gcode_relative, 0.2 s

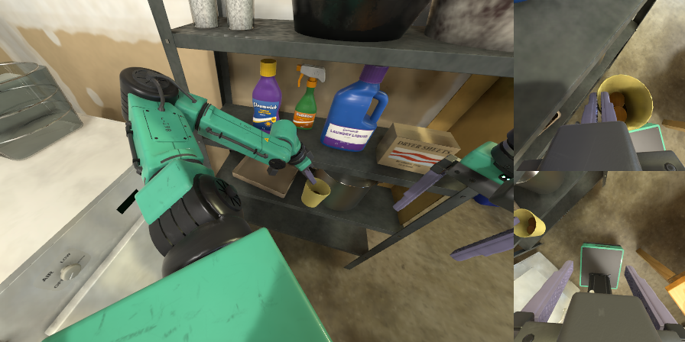R 388 47 443, 0 0 -100, 0 -100 0, 80. L 431 315 243, 50 -22 -84, -8 -98 20, 5. Camera 90 71 707, 31 59 -75, 89 -46 0

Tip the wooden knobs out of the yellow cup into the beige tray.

T2 G91 G1 X-7.5 Y17.5 Z-32.1 A5.6 B-1.4 C4.3 S0.0
